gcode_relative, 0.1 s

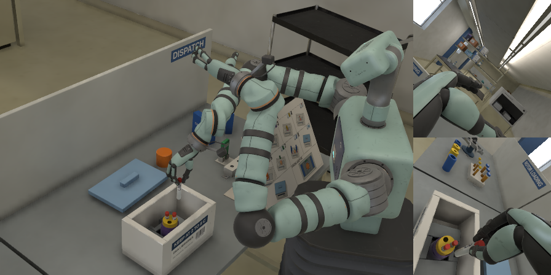R 515 57 1086, -1 0 -100, 86 50 -1, 6, tips 13 30 104, 18 48 105, 3 49 105. L 443 64 1507, 23 -97 8, -97 -24 -9, 81, tips 13 10 103, 18 -89 104, 3 -89 105. Base. Camera 335 1277 2036, 8 -84 -54, -99 -14 7

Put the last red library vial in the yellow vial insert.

T1 G91 G1 X4.4 Y12.4 Z-3.0 A0.0 B-0.1 C-1.7 S0.0
